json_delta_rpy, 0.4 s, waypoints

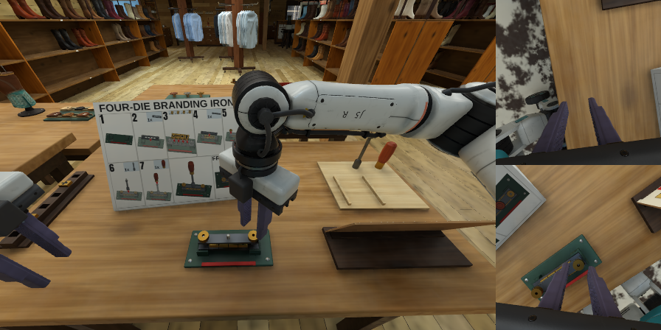R 363 -58 97, 0 0 -100, -79 -62 0, 34. L 340 310 98, 0 0 -100, 99 -13 0, 38. Base. Head -9 39. Camera 155 -13 433, 77 -12 -63, -15 -99 0

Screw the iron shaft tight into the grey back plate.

{"right": {"position": {"x": 0.0, "y": -0.1, "z": -0.3}, "rotation": {"roll": 0.0, "pitch": 0.0, "yaw": -0.1}}, "left": {"position": {"x": -0.2, "y": 0.3, "z": -0.2}}, "base": {"forward": 13.4, "left": 0.3, "turn_left": 5.6}}
